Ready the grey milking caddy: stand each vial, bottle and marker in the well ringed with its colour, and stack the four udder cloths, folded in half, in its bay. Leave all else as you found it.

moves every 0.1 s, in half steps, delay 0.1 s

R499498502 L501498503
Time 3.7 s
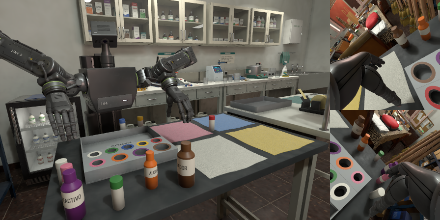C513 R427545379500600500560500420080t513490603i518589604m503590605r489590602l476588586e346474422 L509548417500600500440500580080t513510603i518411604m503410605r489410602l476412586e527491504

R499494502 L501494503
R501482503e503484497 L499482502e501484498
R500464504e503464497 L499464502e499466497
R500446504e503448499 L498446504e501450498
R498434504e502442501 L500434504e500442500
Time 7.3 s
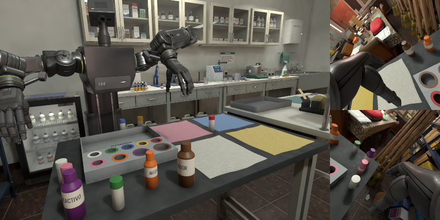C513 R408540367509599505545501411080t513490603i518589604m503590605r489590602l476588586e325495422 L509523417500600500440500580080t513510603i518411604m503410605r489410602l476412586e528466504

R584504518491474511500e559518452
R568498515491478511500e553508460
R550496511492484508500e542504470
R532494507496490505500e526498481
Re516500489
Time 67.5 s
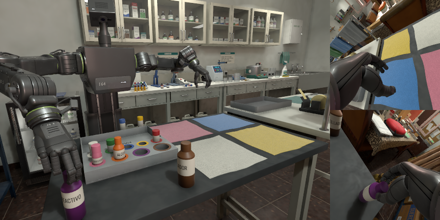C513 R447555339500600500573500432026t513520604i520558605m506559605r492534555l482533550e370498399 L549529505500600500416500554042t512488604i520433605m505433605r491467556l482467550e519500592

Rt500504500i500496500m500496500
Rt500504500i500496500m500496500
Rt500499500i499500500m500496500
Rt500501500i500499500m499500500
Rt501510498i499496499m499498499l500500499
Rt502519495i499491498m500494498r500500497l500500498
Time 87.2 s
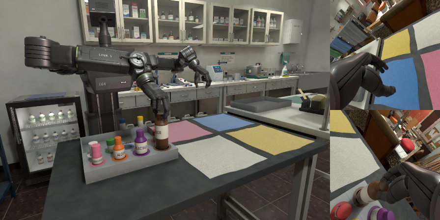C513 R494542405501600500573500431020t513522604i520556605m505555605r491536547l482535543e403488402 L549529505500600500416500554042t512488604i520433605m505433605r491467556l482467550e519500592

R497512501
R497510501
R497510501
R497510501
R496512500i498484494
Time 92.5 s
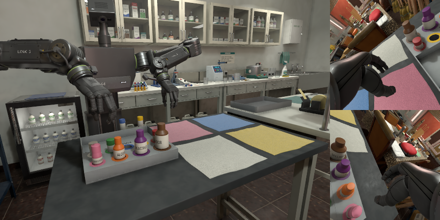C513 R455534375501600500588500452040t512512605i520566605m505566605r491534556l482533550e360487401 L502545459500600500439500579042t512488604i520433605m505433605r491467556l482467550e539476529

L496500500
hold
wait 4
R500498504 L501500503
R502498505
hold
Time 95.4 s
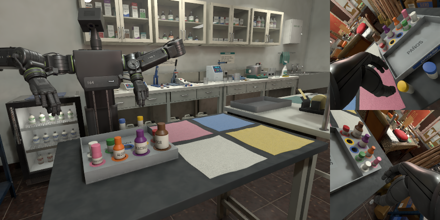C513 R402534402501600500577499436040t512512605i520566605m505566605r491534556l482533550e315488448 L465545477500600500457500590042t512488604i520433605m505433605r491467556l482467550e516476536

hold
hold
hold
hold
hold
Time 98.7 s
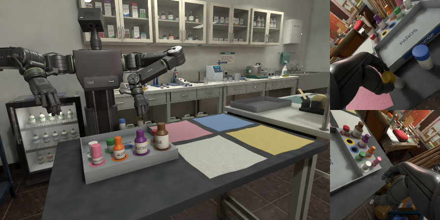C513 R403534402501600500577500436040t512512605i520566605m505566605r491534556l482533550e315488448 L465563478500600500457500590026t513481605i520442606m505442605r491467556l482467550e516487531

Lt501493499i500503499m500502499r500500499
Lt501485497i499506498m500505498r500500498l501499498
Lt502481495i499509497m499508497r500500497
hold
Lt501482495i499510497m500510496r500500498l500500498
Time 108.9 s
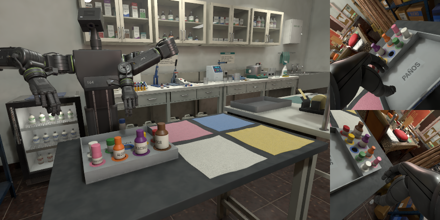C513 R403534402501600500577500436040t512512605i520566605m505566605r491534556l482533550e315487448 L456549448501600499470501595042t513488604i520434605m506433605r492466555l482467550e504477514

L446504592502512501500e504496506
L450514589504512502500e502504501
L454528580504512502500e499516493
L467544560e496530485
L480556535e497540483
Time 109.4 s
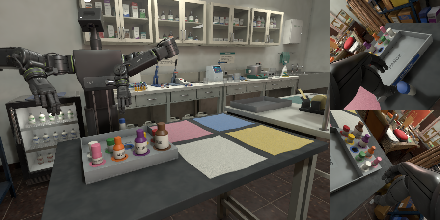C513 R402534402501600500577500436040t512512605i520566605m505566605r491534556l482533550e315488448 L446552466501600500478500597042t513488604i520434605m506433605r492466555l482467550e505477515

L491556516e495540482
L497552507e497540488
L500538504e501530494
L500528504e500520496
hold
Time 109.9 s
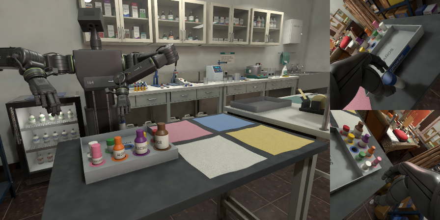C513 R403534402501600500577500436040t512512605i520566605m505566605r491534556l482533550e315488448 L444562469501600501479499598042t513488604i520434605m506433605r492466555l482467550e504485512

hold
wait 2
Lt500494500i500505500m500505500
hold
Lm500505500
Lt500496500i500504500m500505500
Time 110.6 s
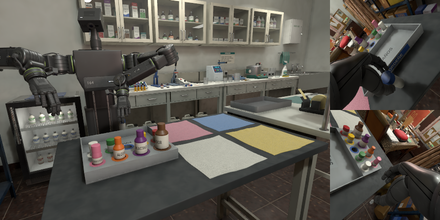C513 R402534402501600500577500436040t512512605i520566605m505566605r491534556l482533550e315488448 L444563469500600501479499598034t513484604i520437605m506437605r492466555l482467550e504486512

Lt500496500i500504500m500505500
Lt500496500i500504500m500505500
Lt500499500i500504500m500505500
Lt500501500i500504500m499500500
Lt500498500i499500500m500501500
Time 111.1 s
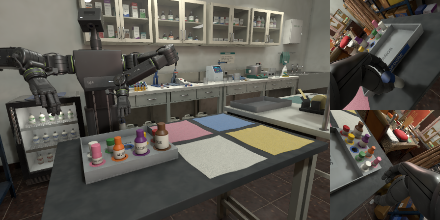C513 R402534402501600500577500436040t512512605i520566605m505566605r491534556l482533550e315488448 L444563469500600501479499598026t513481605i520443605m506443606r492466555l482467550e504486512

Lt501490498i499502499m500503498r500500499l500500499
Lt501483496i499505499m500507498r500500497l500500498
Lt501486497l501500498
Ll501500498
Li499506498m499508497r500500498l501500498
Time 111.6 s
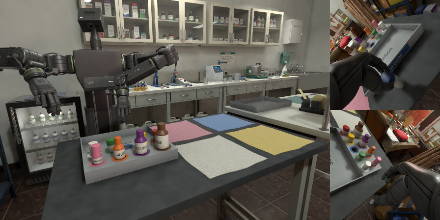C513 R403534402501600500577500436040t512512605i520566605m505566605r491534556l482533550e315488448 L444563469500600501479499598024t513479604i520443606m505443606r492466553l482467548e504486512

Lr500500498l500500498
Lr500500498l500500498
hold
Lt500487497m500506498r500500498l500500498
hold
hold
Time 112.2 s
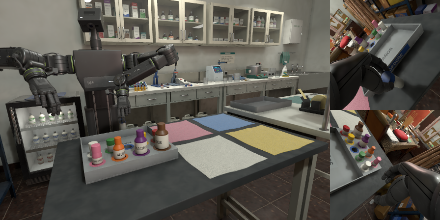C513 R403534402501600500577500436040t512512605i520566605m505566605r491534556l482533550e315488448 L444563469500600501479499598023t513480605i520443605m505443605r492466550l482467545e504486512

L501492503r499499499l500499499
L501484503
L499472502
L499462502
L499450502r500499499l500499499
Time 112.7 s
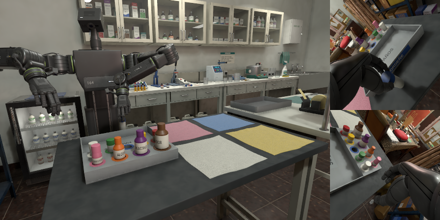C513 R403534402501600500577500436040t512512605i520566605m505566605r491534556l482533550e315488448 L444561469500600501479499598023t513479604i520443605m505443605r491466548l482466544e504485512

L502444501e504458515
L506440485e501456513
L511446465e500460511
L518462445e498474505
L523480429e495488498
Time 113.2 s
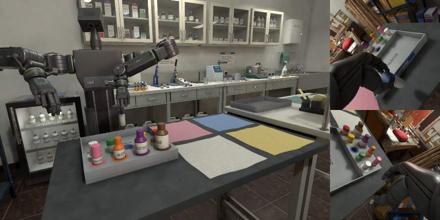C513 R402534402501600500577500436040t512512605i520566605m505566605r491534556l482533550e315487448 L444550466501600501479499598023t513479604i520443605m505443605r491465547l482465543e505477515

L526492422e491498490
L527496420m501507498r500499500e488502484
L527498420t501485496i499507499m500508498e487506481
L527498420t501483495i499508498m500509497e485508480
L525498419t501482495e482510477
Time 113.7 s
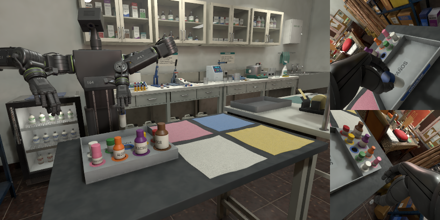C513 R403534402501600500577500436040t512512605i520566605m505566605r491534556l482533550e315487448 L449548450500600501479499598023t513479604i520443605m505443606r492464547l482465543e503476513

L525498419e482510477
L525498419e479514473
L527500420e475512472
L527500420
L527500420
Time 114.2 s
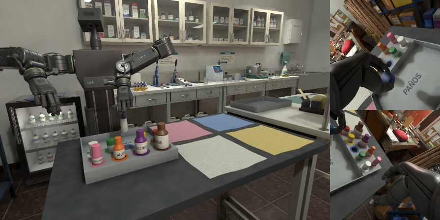C513 R402534402501600500577500436040t512512605i520566605m505566605r491534556l482533550e315488448 L455548433500600502479499598023t512479604i520444605m505443606r492464547l482465543e498477508

L527498420
L527498420
L523500429
L520504439e466522472
L515512456
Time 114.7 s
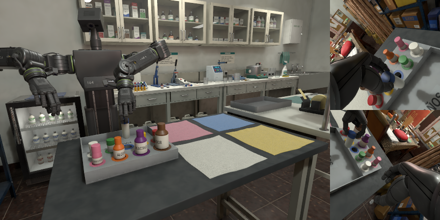C513 R402534402501600500577500436040t512512605i520566605m505566605r491534556l482533550e315488448 L460548415500600502479498598023t512479604i520444605m505443606r492464547l482465543e492482501

L510518472
L506522485
L504518495t501485496i499506498m500508497
L502512501t501488497i500505499m500507497
hold
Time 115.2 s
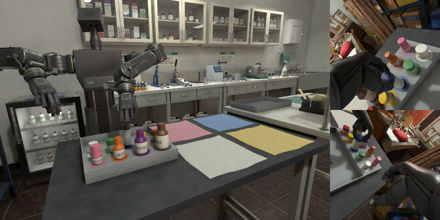C513 R402534402501600500577500436040t512512605i520566605m505566605r491534556l482533550e315488448 L462551409500600501479499598023t512479604i520444605m505443606r492464547l482465543e488485498

hold
hold
hold
L501498503497500501500
L501500503
L501502503
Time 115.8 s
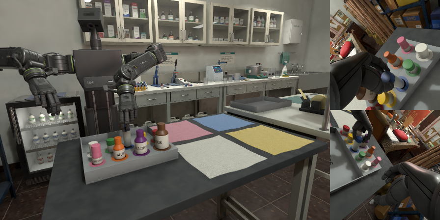C513 R402534402501600500577500436040t512512605i520566605m505566605r491534556l482533550e315488448 L462552408500600500479500598023t512479604i520444605m505443605r492464547l482465543e488486498

L501502503499500502500
L501504503
L501508503499500502500
L501512503
L501512503
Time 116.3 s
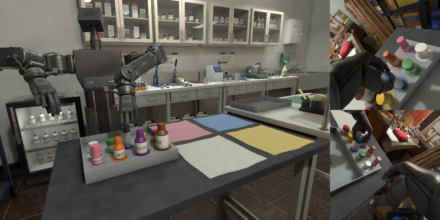C513 R402534402501600500577500436040t512512605i520566605m505566605r491534556l482533550e315488448 L462553408499600500479500598023t512479604i520444605m505443605r492464547l482465543e488487498

L501512503
L501512503
L501512503
L501514503
L501514503
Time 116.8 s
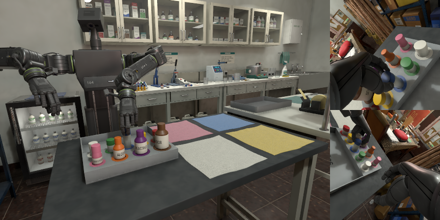C513 R402534402501600500577500436040t512512605i520566605m505566605r491534556l482533550e315488448 L462556408499600500479500598023t512479604i520444605m505443605r492464547l482465543e488489497

L500514504
L500512504
L500512504
L501512503
L501514503
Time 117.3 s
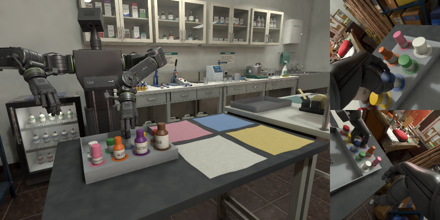C513 R402534402501600500577500436040t512512605i520566605m505566605r491534556l482533550e315488448 L462559408499600500479500598023t512479604i520444605m505443605r492464547l482465543e488491497

L501514503
L500514504
L501510503
hold
hold
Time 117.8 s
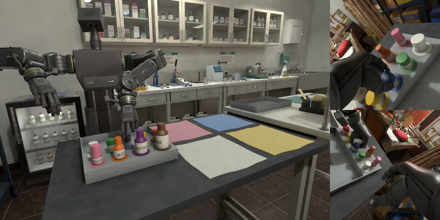C513 R402534402501600500577500436040t512512605i520566605m505566605r491534556l482533550e315488448 L462562408499600500479500598023t512479604i520444605m505443605r492464547l482465543e487492497

Lt502486496i498507498
Lt503484496m500508497
Lt503482495i499508498m500509497
Lt502486497i499506499m500507498
Lt500495499i500502499m500502499
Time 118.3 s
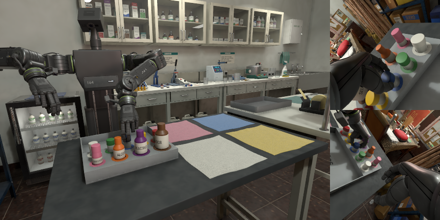C513 R402534402501600500577500436040t512512605i520566605m505566605r491534556l482533550e315488448 L462562408499600500479500598024t513480604i520443605m505443605r492464547l482465543e487493497

Lt499501500i500499500m500499500
Lt499501500i500499500m500499500
Lt500502500i500498500m500498500
Lt500502500i500497500m500498500
Lt500506500i500494500m500494500r500501501l500500501
L500498504t500504500r500500503l501502502
Li500496500r500500504l500502504
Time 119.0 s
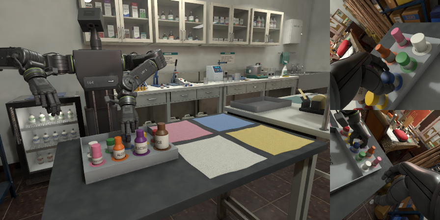C513 R402534402501600500577500436040t512512605i520566605m505566605r491534556l482533550e315488448 L462563408499600500479500598034t512485605i520438605m505438605r492464548l482465543e487493497

Lr500501503l500501503
Lr500502504l500500502
Ll500500501
Lr500501503l500500501
Ll500500501
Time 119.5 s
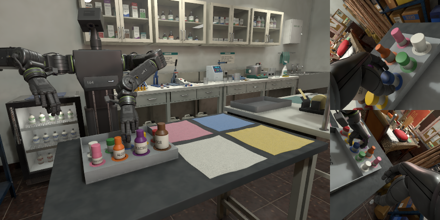C513 R402534402501600500577500436040t512512605i520566605m505566605r491534556l482533550e315488448 L462563408499600500479500598038t512486604i520435605m505436605r492466554l482467547e487493497

Lr500500502l501500501
Ll501500501
L501496503l500500501
L501490503l500500502e496492498
Rt500498500i500503500m500503500 L501480503e496484498
R508500508t500497500i500504500m500504500 L500466504
R513502515500502500500 L500456504
R523504521500504500500 L502440505
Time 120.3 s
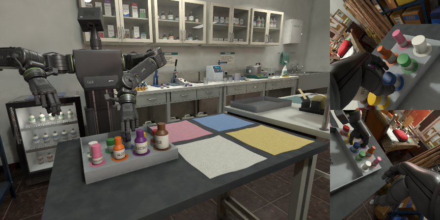C513 R403535402501600500577500436044t512511605i520568605m505568605r491534556l482533550e315487448 L462560408499600499479500598038t512486604i520435605m505436605r492466556l482467550e487490497

R531506529500508500500 L505432509
R540510537500510500500 L518436530
R549512543500510500500 L531446553500498500500t500503500i500497500m500497500
R560514553500512500500 L546466573500496500500t500505500i500495500m500495500e559464555
R568516559499514502500 L554486585500492500500e562470562
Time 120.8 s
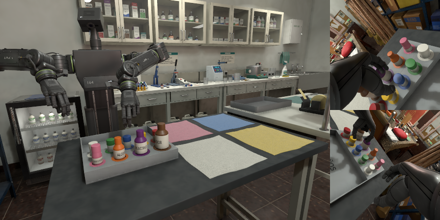C513 R409536408501600500574500432047t512510605i520569605m505569605r491534556l482533550e319488446 L464548412499600499479501598039t512487604i520435605m505435605r492466556l482467550e492483501

R571518562499514502500 L557498589502490501500
R573518563500514500500 L556504590502490501500
R572518565500514500500e574498480 L556506590502490501500
R572518565500516500500 L557506593502490501500
R572518565500516500500 L557506593503490499500e549496576
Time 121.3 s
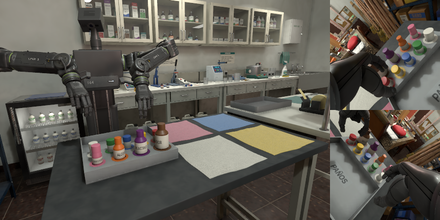C513 R424540420500600500567500425047t512510605i520570605m505569605r491534556l482533550e332488442 L476546429499600499472501596047t512491604i520431605m505431605r492466556l482467550e506479515

R572518565500516500500 L557504593503490499500e546496579
R570518564500514500500 L555506592503490499500e542500582
R570518564500514500500e598488500 L556506590502488501500e538506582
R571518562500514500500e604470507 L556506590500488500500e537510590
R571518562498516499500e610456514 L556508590502488501500e531512593
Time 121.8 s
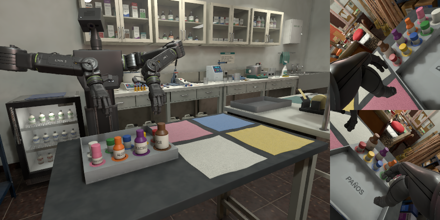C513 R439544433500600501558501418047t512510605i520570605m505569605r491534556l482533550e351488439 L488548448500600499465501594048t512491604i520431605m505431605r492466556l482467550e516478533

R567526560498516499500e610456523 L556512590503490499500
R563534556498516499500e608466528 L552518586503490499500
R549544543500514500500e589488526 L541532571e518540573
R535548531500512500500 L529542552e511544553
R518548519500508500500 L517548531e508536527
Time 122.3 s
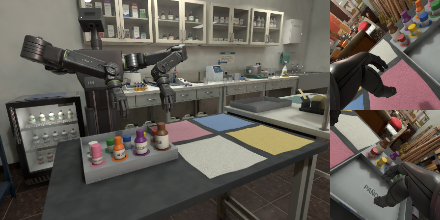C513 R453551445500600500548500412047t512510605i520570605m505569605r491534556l482533550e373480444 L500551466500600499458501591048t512491604i520431605m505431605r492466556l482467550e521483552

R507544510500506500500 L508544517500498500500
R500534504501506498500 L501536507
R498524504 L499526506
R499512502 L498514504
hold
